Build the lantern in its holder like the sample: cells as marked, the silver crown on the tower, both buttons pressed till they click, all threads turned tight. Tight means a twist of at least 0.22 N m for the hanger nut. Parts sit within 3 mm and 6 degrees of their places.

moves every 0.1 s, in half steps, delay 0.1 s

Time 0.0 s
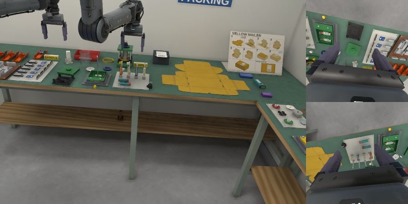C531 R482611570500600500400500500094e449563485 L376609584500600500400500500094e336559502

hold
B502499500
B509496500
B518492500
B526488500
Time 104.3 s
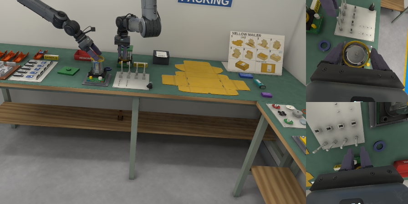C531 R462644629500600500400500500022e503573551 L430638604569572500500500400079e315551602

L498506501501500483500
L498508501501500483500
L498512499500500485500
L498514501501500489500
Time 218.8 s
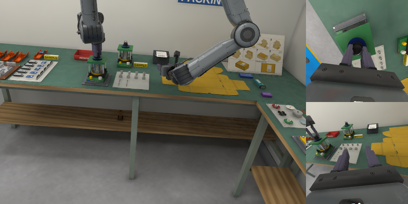C531 R524625557473521594596500528048e597560495 L427636604500600500569500573026e439577523

L500502500500612500500e500500513
L500502500500612500500e496500501
L500502500500614500500e496500501
L498502501500616500500
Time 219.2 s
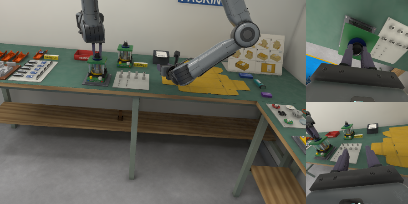C531 R524625557473521594596500528048e597560495 L427636604500600500600500496027e439576524

L498500499500610500500e500500508
L498500499500568500500
L498500499501524502500
hold
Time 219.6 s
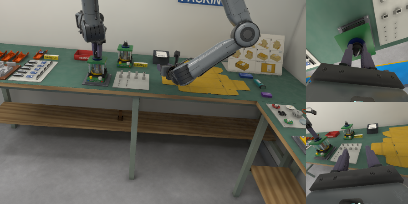C531 R524625557473521594596500528048e597560495 L428636604500600500585500447027e439576526

L498500501500502500500
hold
hold
L498500501500500500512
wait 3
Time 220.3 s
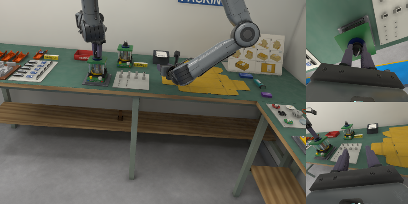C531 R524625557473521594596500528048e597560495 L427636604500600500585500447026e439576526

hold
hold
L500498500500498500500
L500490500500482500500
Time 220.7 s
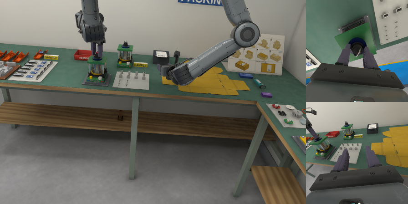C531 R524625557473521594596500528048e597560495 L427636604500600500585500447038e439576526

L500478500500464500500
L502464499500442500500
L500456500500424500500e537496483
L496454501500418500500e514500471
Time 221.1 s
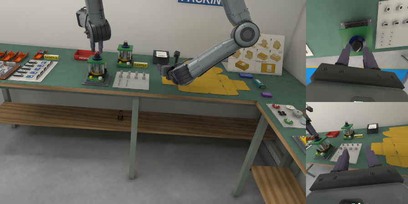C531 R524625557473521594596500528048e597560495 L427628604500600500599500487038e448575524

L483458499500420500500e498500473
L446472499500434500500
L404484501501450502500
L388490502501458502500
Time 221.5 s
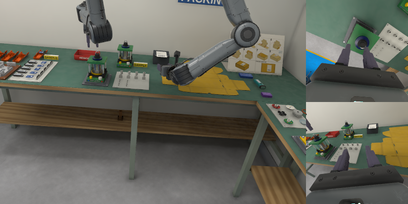C531 R524625557473521594596500528048e597560495 L415622604500600500593500538038e447575523

L392494501500462500500
L414498498500470500500
L439498499501480502500
L468498499
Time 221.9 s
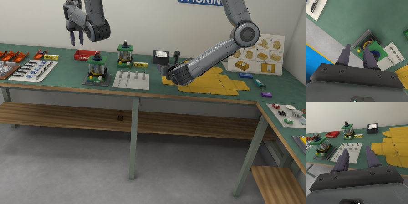C531 R524625557473521594596500528048e597560495 L396621603500600500581500558038e443576530

L492500500500498500500
hold
hold
L513502500499484502486
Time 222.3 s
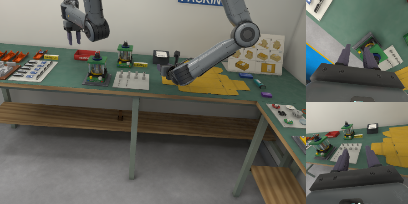C531 R524625557473521594596500528048e597560495 L395621604500600500581500559038e442576531

L529504500498464501500
L544508500500448500500
L554510501502434499500
L558508500502426499500
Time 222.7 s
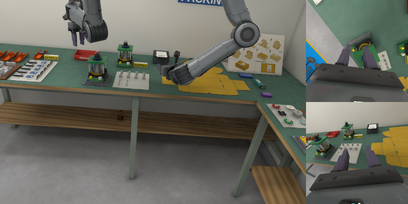C531 R524625557473521594596500528048e597560495 L404622604500600500552500585027e442576524

L563508500500424500500
L563510500500424500500
L561510501500424500500
L558508500500428500500
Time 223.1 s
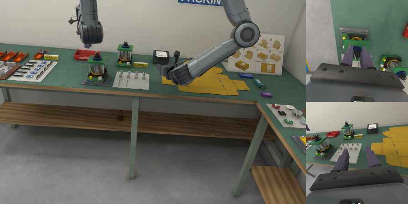C531 R524625557473521594596500528048e597560495 L418624604499600500496500600024e438576516

L552508499502434499500
L540506501501450498500
L527504500499468498500
L513502500500484500500
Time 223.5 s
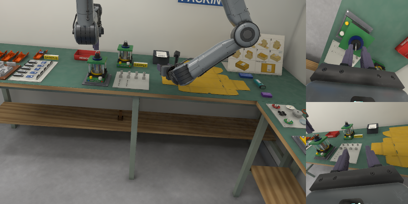C531 R524625557473521594596500528048e597560495 L427625604500600500458500591024e435576514

hold
hold
hold
L500514500500498500500
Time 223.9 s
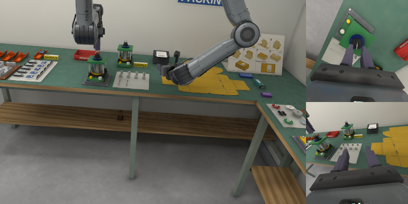C531 R524625557473521594596500528048e597560495 L427626604500600500456500590024e434576513

L500528500
L502530499500496500500
L502526499
L500514500
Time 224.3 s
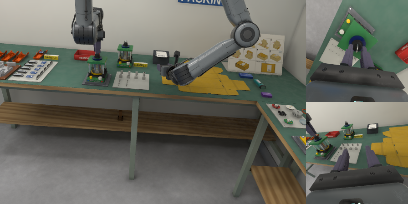C531 R524625557473521594596500528048e597560495 L427632604500600500454500589024e434576513

hold
hold
L500500500500500500476
hold
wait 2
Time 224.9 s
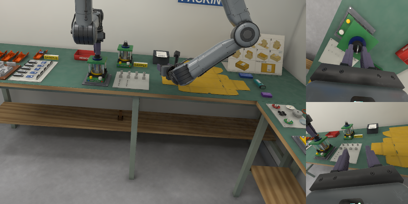C531 R524625557473521594596500528048e597560495 L427632603499600500454500589022e434576513

hold
hold
hold
hold
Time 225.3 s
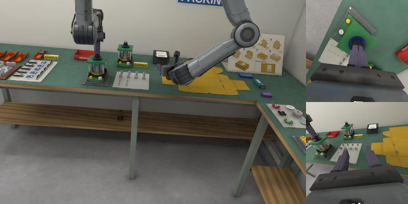C531 R524625557473521594596500528048e597560495 L427632603500600500453500588004e434576513

hold
hold
hold
hold
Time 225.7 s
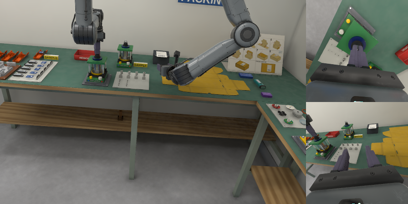C531 R524625557473521594596500528048e597560495 L427632603500600500453500588004e434576513

hold
hold
hold
L500500500500508500500
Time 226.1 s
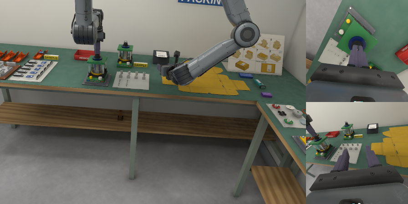C531 R524625557473521594596500528048e597560495 L427632603500600500453500588004e434576513

L501500502500512500500
L501500502500516500500
L501500502500518500500
L500500500500514500500
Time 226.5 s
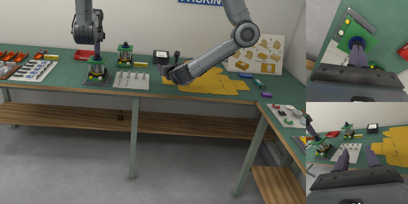C531 R524625557473521594596500528048e597560495 L427632604500600500460500592004e434576513

L500500500500500500500
hold
hold
hold
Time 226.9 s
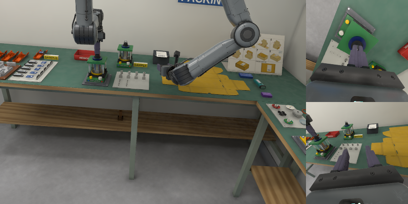C531 R524625557473521594596500528048e597560495 L427632603500600500459500591004e434576513

hold
hold
hold
L500500500500502500523
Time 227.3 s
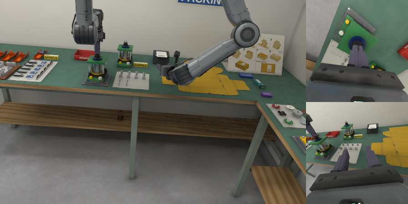C531 R524625557473521594596500528048e597560495 L427632603500600500459500591004e434576513

hold
hold
hold
hold
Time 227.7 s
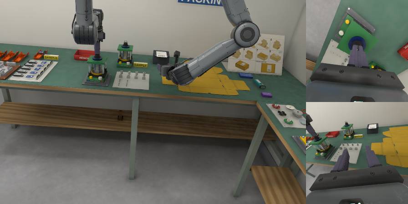C531 R524625557473521594596500528048e597560495 L427632603500600500459500591013e434576513

hold
hold
hold
L500494500
L498470501
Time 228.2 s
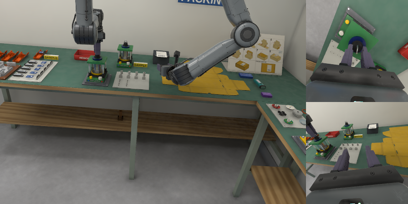C531 R524625557473521594596500528048e597560495 L427632603500600500460500592027e434576513

L490446501
L452450501
L413470501
L392484501
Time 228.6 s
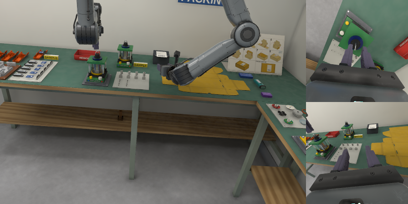C531 R524625557473521594596500528048e597560495 L420623604500600500460500592027e437576516

L392488502
L411492501
L437496500
L468498499
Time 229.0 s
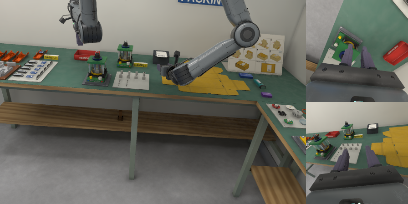C531 R524625557473521594596500528048e597560495 L399620604500600500460500592027e437577523

hold
L498500501
hold
hold
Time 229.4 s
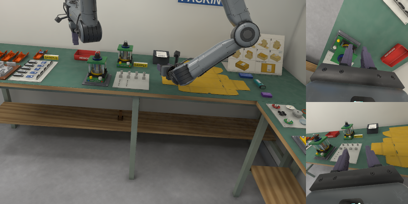C531 R524625557473521594596500528048e597560495 L396620604500600500460500592027e436577524

hold
hold
hold
hold
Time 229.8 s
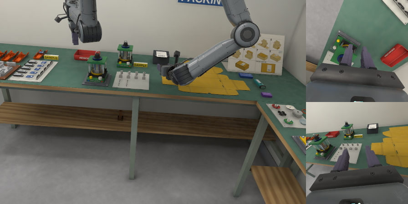C531 R524625557473521594596500528048e597560495 L396620604500600500460500592027e436577524

hold
hold
hold
hold
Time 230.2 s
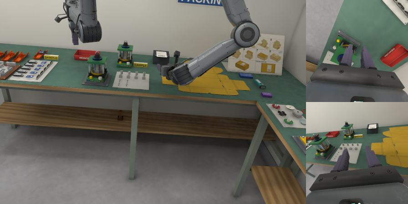C531 R524625557473521594596500528048e597560495 L396620604500600500460500592027e436577524

done
